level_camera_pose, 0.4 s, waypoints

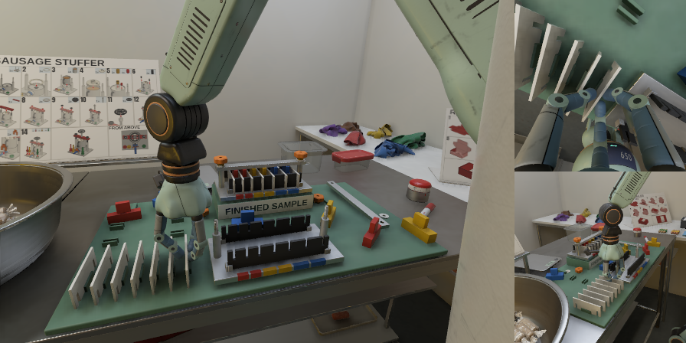R -126 313 408, -1 100 0, 96 1 27, 11, tips 0 -15 146, 11 6 147, -11 6 146. Base. Camera 1225, 1 35 94, 100 -2 0
R469578352499600500596501527011t500500500i500500500m500500500 B500500500

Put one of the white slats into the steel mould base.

R469578352499600500596501527000t500503500i495497500m506496501
